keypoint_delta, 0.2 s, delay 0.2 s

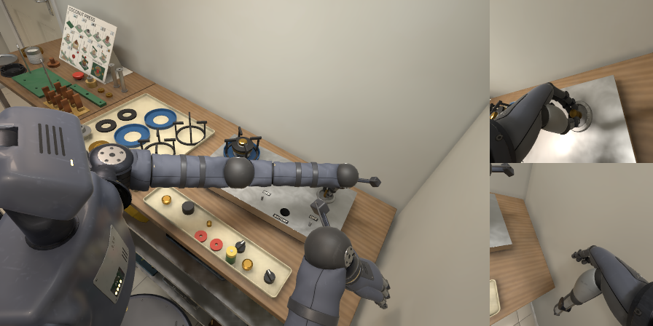R 270 598 243, 0 100 0, 100 0 6, 96, tips 15 -12 123, 21 106 124, 4 106 125, -13 107 122, -28 104 102. L 372 784 663, 0 100 0, -11 0 -99, 12, tips 15 -33 125, 24 -60 126, 7 -60 126, -10 -40 66, -21 -40 60. Base. Camera 871, 6 71 70, 100 -9 0

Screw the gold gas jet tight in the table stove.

R500500500 L501500500493500515505500487t501488496i499505498m499506497r500500497l500500498 B500500500
